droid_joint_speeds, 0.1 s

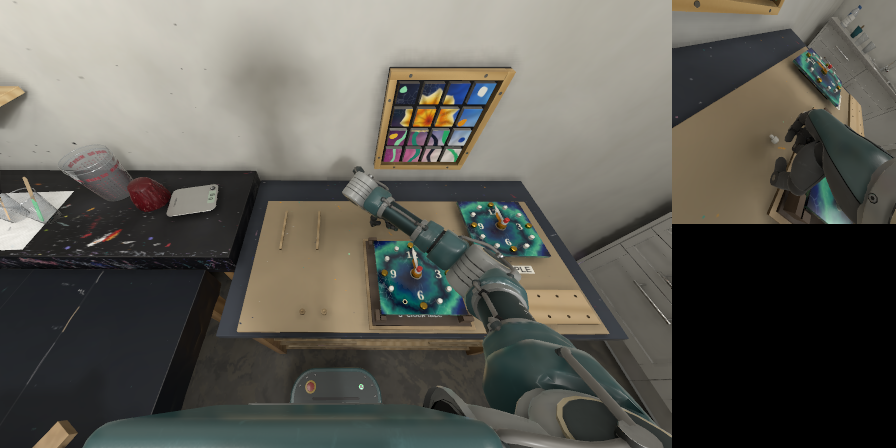R joints 48 24 -60 83 20 -115 121, 563 -164 848, 0 1 -100, 15 -99 -1, 15, tips 18 26 107, 17 68 107, 7 43 75, -10 40 66, -22 38 59. Torso joints 745. Base. Head 0 54. Camera 127 -3 1456, 59 0 -81, 0 -100 0

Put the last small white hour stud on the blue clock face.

[0.01, -0.08, 0.11, -0.34, 0.00, 0.03, 0.13, 0.84, 0.000, 0.000, 0.000, 0.000, 0.000, 0.000, 0.000, 0.000, 0.000, 0.000, 0.000, 0.000, 0.000, 0.000, 0.000, 0.000, 0.000, 0.000, 0.00, 0.00, 0.00]
